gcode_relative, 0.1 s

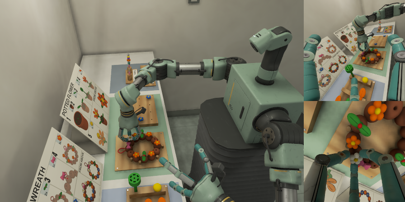R 566 -46 62, 0 0 -100, -11 99 0, 25, tips 0 -19 147, 18 10 147, -19 10 147. L 407 291 294, 52 -85 -7, -82 -52 23, 142, tips 0 82 147, 71 -41 147, -71 -41 147. Base. Camera 515 683 871, -6 -77 -63, -100 9 -1

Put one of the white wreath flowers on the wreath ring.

T1 G91 G1 X-1.4 Y-0.6 Z3.3 A0.0 B0.0 C0.0 S31.9
T1 M100 (thumb) 0.0 -2.1 0.1
T1 M100 (index) 1.6 0.6 0.1
T1 M100 (middle) -1.6 0.6 0.1
